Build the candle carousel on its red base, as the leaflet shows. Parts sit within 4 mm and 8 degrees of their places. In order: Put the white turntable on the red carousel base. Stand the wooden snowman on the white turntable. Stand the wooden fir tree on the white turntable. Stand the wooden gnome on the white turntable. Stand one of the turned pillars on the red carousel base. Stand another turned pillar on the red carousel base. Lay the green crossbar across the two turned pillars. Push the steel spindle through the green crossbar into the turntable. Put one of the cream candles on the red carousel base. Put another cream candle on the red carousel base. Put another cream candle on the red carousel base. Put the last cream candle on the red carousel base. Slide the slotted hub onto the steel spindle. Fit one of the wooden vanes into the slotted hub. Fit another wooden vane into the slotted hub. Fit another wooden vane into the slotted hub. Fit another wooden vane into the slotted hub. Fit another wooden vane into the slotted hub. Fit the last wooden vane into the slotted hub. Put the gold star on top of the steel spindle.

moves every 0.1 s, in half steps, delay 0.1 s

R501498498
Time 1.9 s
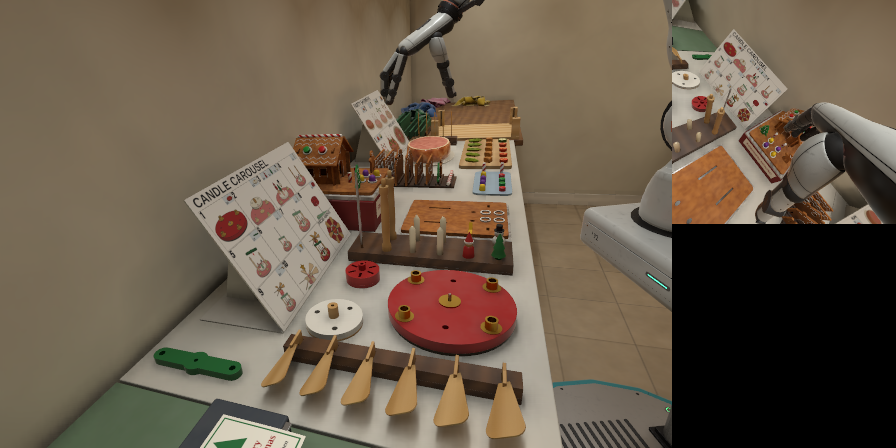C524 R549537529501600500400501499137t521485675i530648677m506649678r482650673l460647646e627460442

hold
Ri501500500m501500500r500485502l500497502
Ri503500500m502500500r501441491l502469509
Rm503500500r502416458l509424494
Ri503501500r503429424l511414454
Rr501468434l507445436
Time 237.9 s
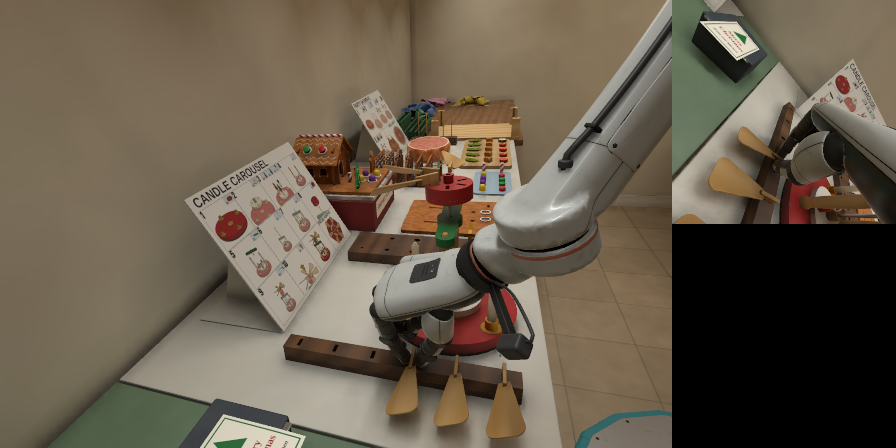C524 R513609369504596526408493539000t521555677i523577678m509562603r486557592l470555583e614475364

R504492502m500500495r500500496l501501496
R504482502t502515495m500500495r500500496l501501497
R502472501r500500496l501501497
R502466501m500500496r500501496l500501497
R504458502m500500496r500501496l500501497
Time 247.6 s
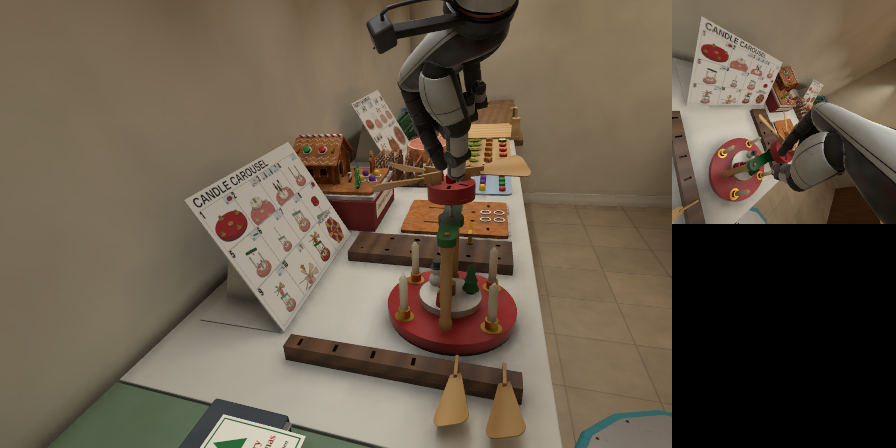C524 R529543380521596518466490594005t521548677i522585678m509562606r486557594l470555585e630464368

R502554447497462501500
R504562457497464501500
R502570465497464501500
R502574474497462501500
R503576481497462501500
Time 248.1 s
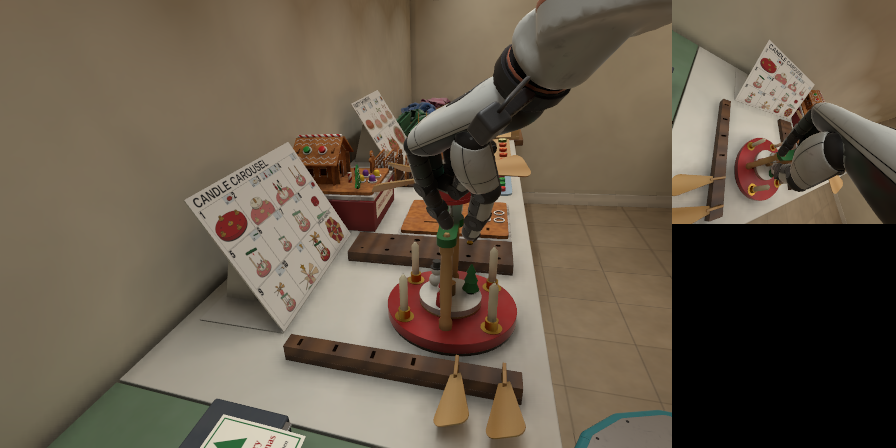C524 R528561369515596524435491575005t521548677i522585678m509562606r486557594l470555585e634462366

R504576484496464503500
R504578488496464503500
R504580491497464501500
R503586495497466501500
R502588496497470501500
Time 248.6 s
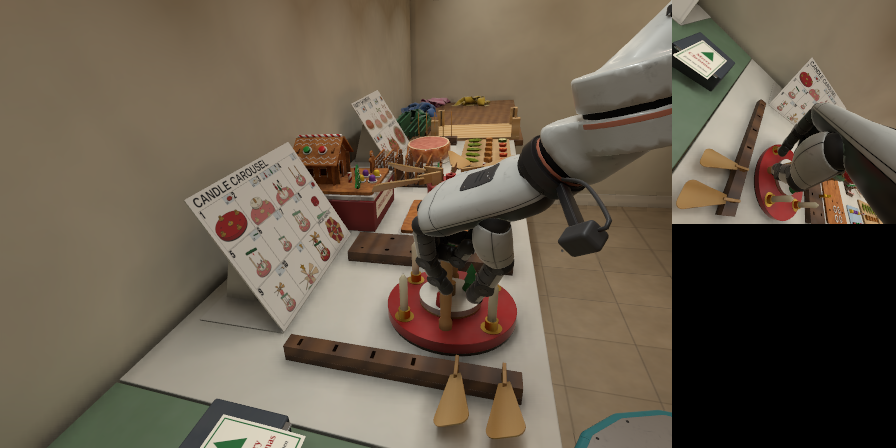C524 R528583365507596527413493549005t521547677i522585678m509562606r486557594l470555585e634462365

R503578499496480503500
R504568500498488504500
R504548502499494502500
R503532504
R501518503
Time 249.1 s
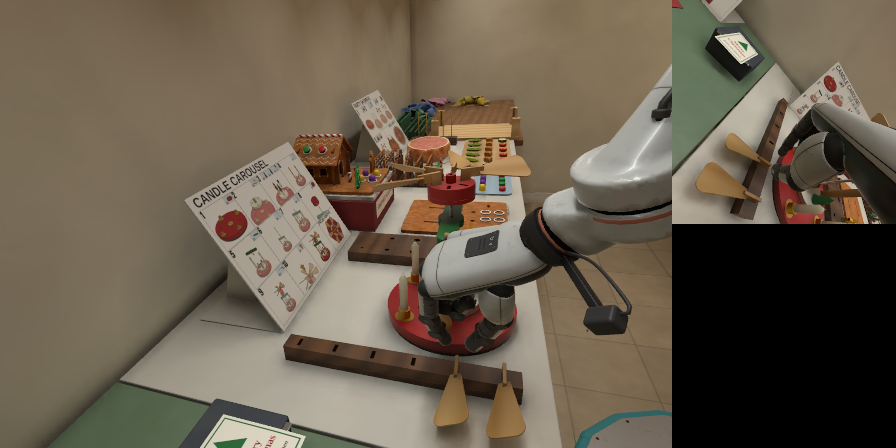C524 R528599364504596527408493539005t521547677i522585678m509562606r486557594l470555585e628465364

R501510503499500502500
R502504501
hold
hold
hold
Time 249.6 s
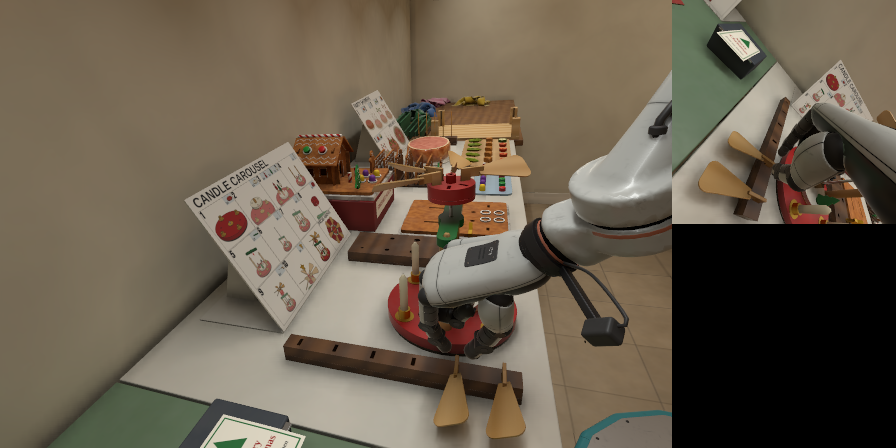C524 R528601364504596527408493539005t521547677i522585678m509562606r486557594l470555585e626466363

R501508503
R502518501498500499500
R502526501
R502528501
R501524503
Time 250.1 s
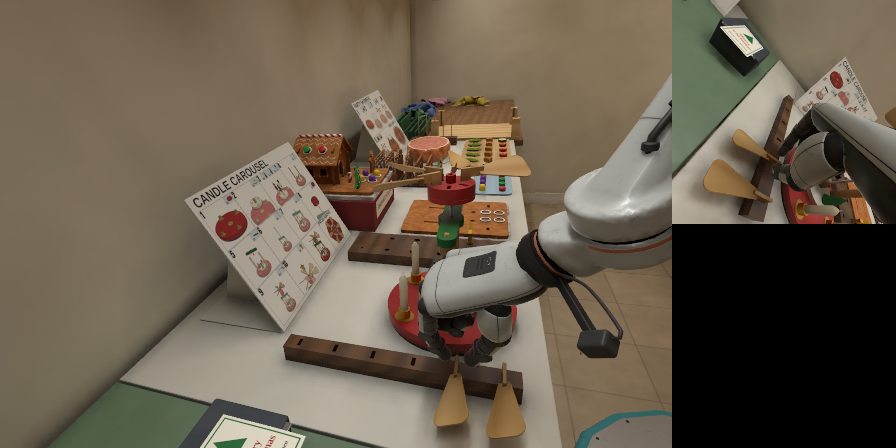C524 R528607364505596526408494539005t521547677i522585678m509562606r486557594l470555585e623468362

R502518501
R502508501
Rt501500500
Rt501503500i500497500
Rt501505500i500495500
Ri500494500
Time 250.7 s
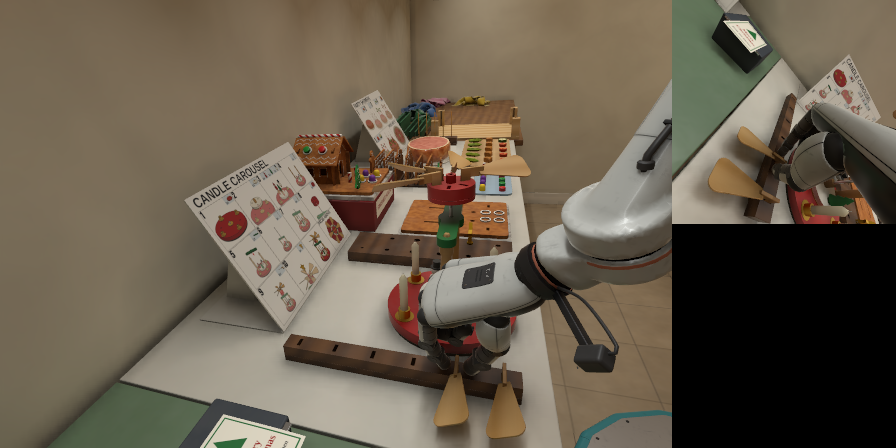C524 R528609364505597526408494539004t520548677i522584678m509562606r486557594l470555585e622469362

Rt502506500i501494500
Rt502506500i501494500
Ri501494500
Rt501506499i500499499
R503492504i501494498m500500499
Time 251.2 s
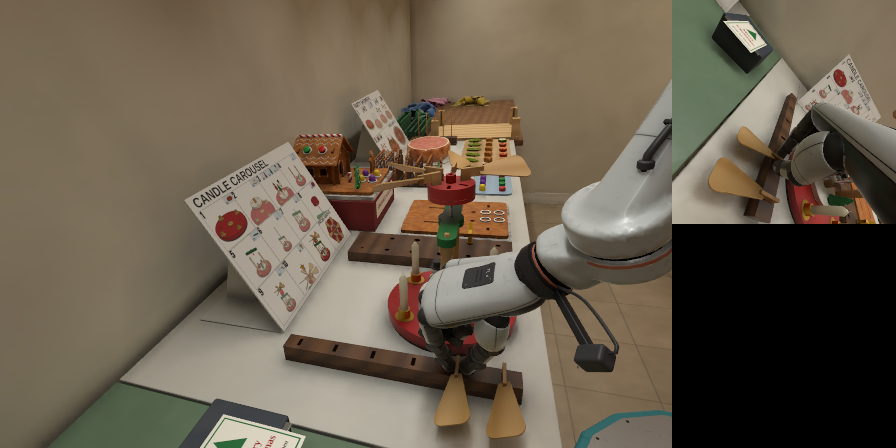C524 R528609364505597526408494539000t520554677i523577679m509562606r486557594l470555585e622469362

R504482502t502510497i502489496m500500496r500500497l500501497
R502472501t502513496i502484495m500499495r500500496l501500496
R502464501500498500500t501508497i501490497m500500495r500500496l501501496
R504452502t501507497i501492497m500500495r500500496l501501496
R503440504500496500500m500500496r500500496l501501496
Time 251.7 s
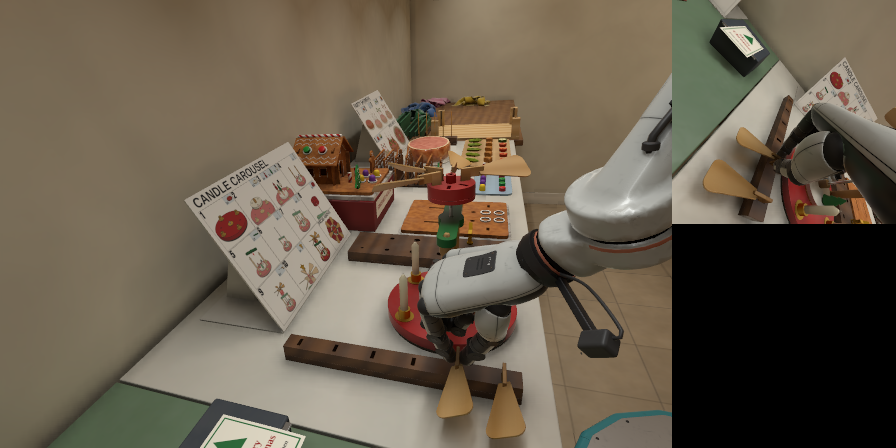C524 R528603364504596526408494538000t520555677i523576679m509562600r486557590l470556581e627466364

R503428504500492500500m500500496r499500496
R503418504498486499500t502509497i502491497m500500496r499501496l500501497
R506408505498476499500t502508498m500500496r500501496l500501497
R507404508497468501500t502509498i502490497m500500496r500501496l500501497
R508406511497464501500t501511497i501489496m500501496r500501497l500501497
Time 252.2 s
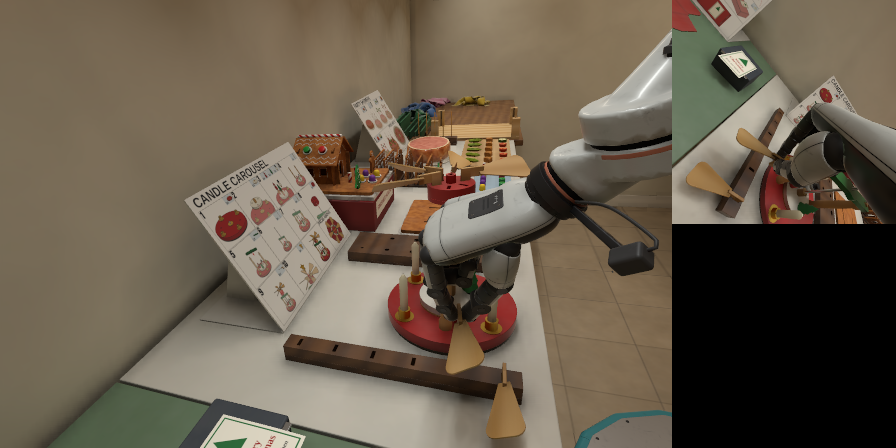C524 R529581365500597526403493524000t521555676i524576678m509562593r486558583l470558575e644457371

R508408515498464499500t502513496i502487495r499501497
R508418515498468499500t502514496i502486495m500502498r499502498l500501498
R508428515496472498500t502516495i502485495l500501499
R508436515496474498500m500501499r500502499
R509440518496476500500i503484494r500502499
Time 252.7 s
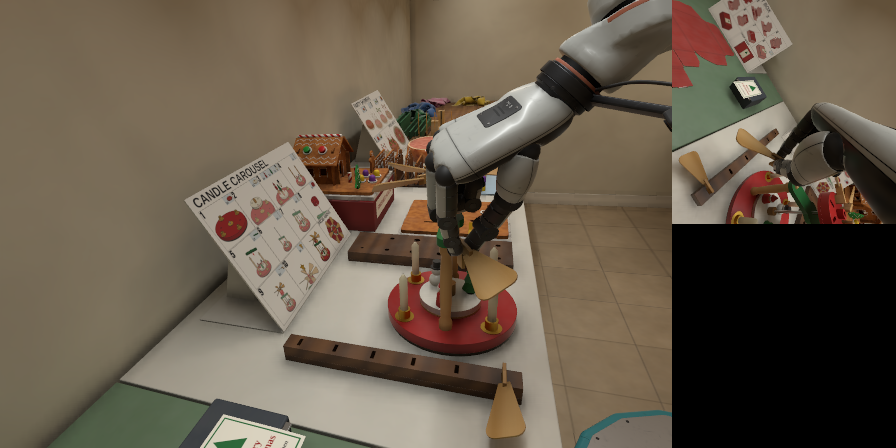C524 R530559368492597523400493493000t520555676i523576679m509564590r486559580l469559572e662453378

R510446521497476501500t503515495
R509450522498478499500
R511452528496478498500
R513456531496478498500
R515462537498478499500
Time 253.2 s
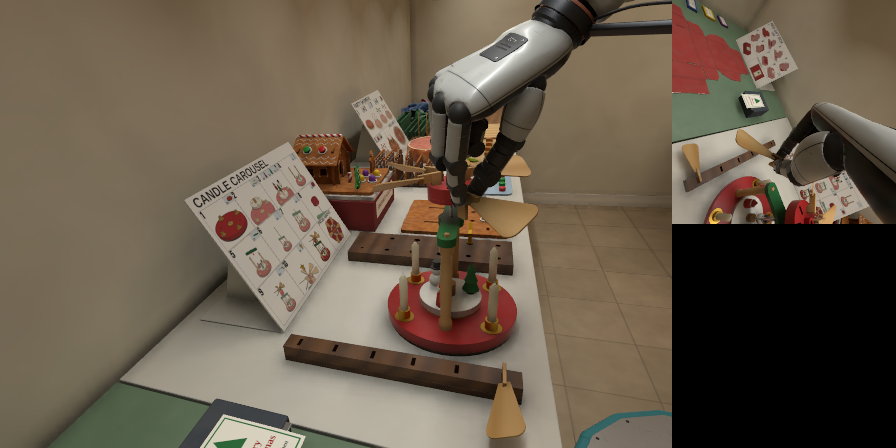C524 R532545374487597520404493472000t520555677i524575678m509564589r486561579l469560572e671453379

R517470542498478499500
R520480550498478499500
R524490563498476499500
R526498569496476498500
R525504571498480499500
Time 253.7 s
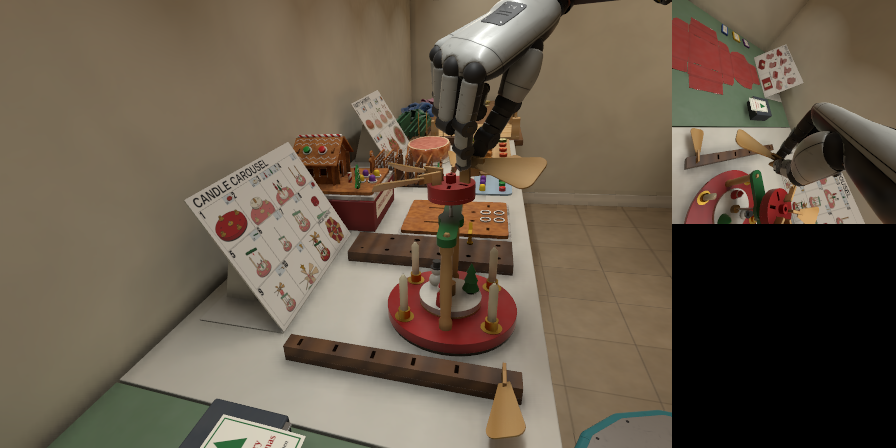C524 R537539388483597515413492452000t520555677i524575678m509564589r486561579l469560572e673453379

R525510566499486497500
R522518554499492497500
R517522542499496497500
R512522526502498496500
R505520512t503514495i502485494
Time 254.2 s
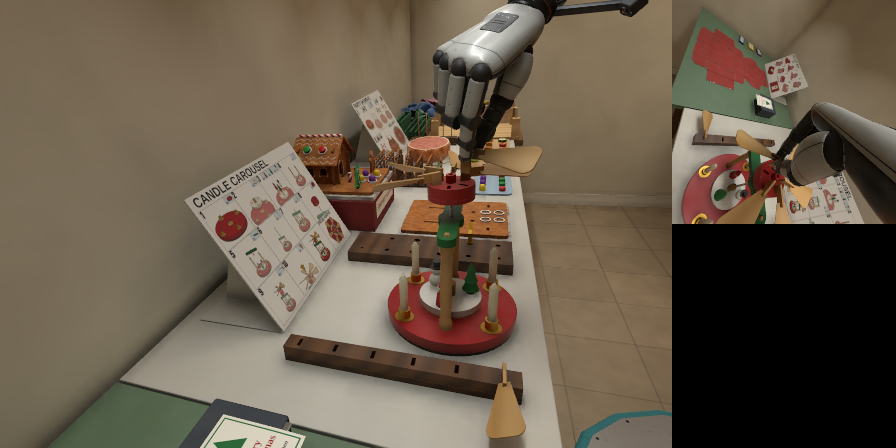C524 R542542402481598512418492443000t520555677i524575678m509564589r486561579l469560572e670453380

R503516504501500498500t503513496i502487495
R502510501t502508498i501491497m500500499
Rt502507498i501493498
R503500499i500493498m500500501
Rr500500501l501500501
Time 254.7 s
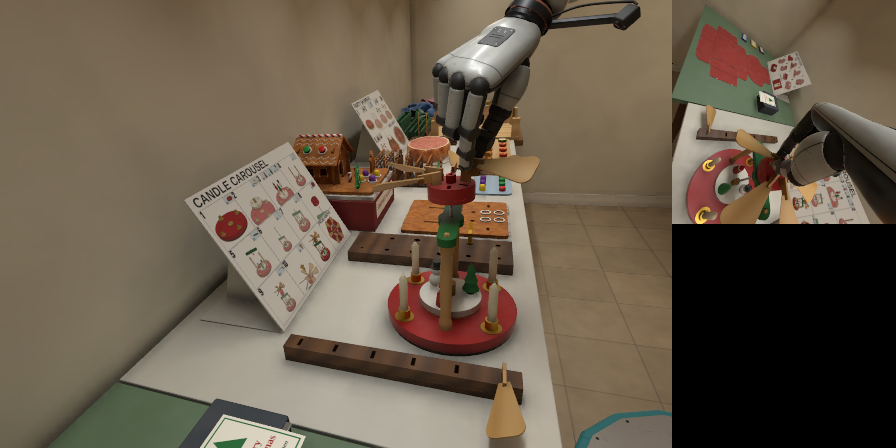C524 R542545403482598513418493443000t521555677i524576679m509564589r486561579l469560572e669453380

R502500501t502507498
hold
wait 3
R500500500
hold
hold
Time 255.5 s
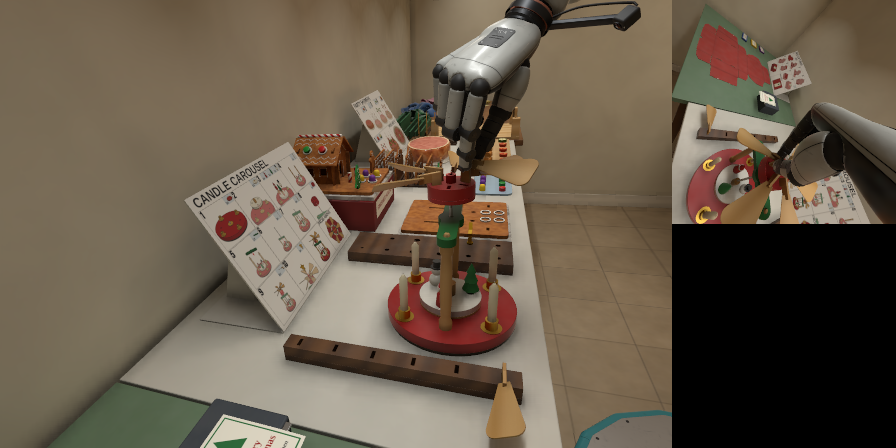C524 R542546403483598513418493443000t521555677i523576679m509564590r486561580l469560573e669453380

R500498500498502504500
R500498500496504504500
R500500500493504505500
R499500502492504507500
R501502503495504506500
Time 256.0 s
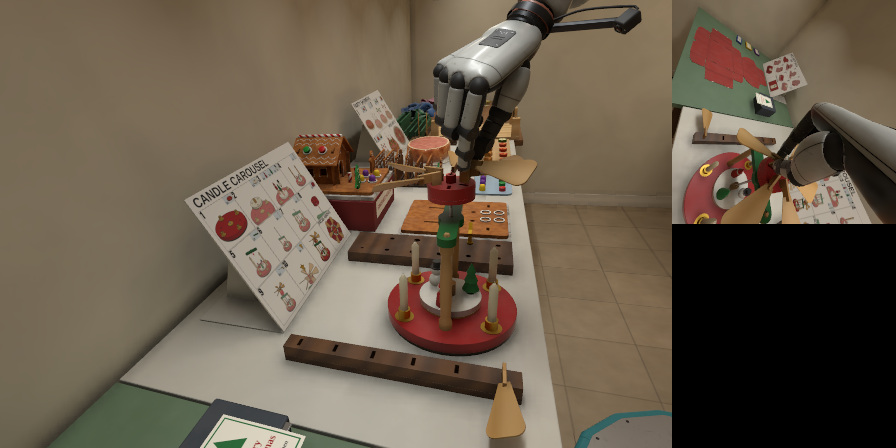C524 R542546403479597509417487446000t521555677i523576679m509564590r486561580l469560573e669453380

hold
R502504501
R500506500
R500506500
R503506499
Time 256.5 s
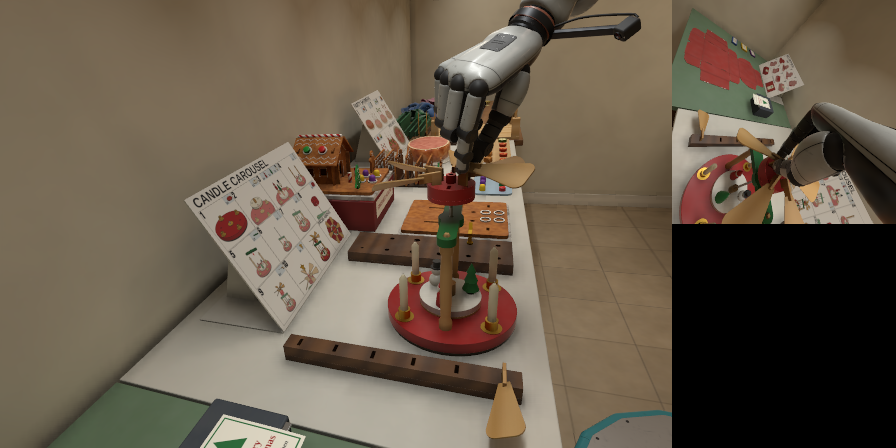C524 R542547403478597508417485447000t521555677i523576679m509564590r486561580l469560573e669453380

R503506499
Rt501508498i501491497
Rt501509497i502489496
Rt501511497i502488496m500500499r499500499
Rt502510497i502490497l500500499
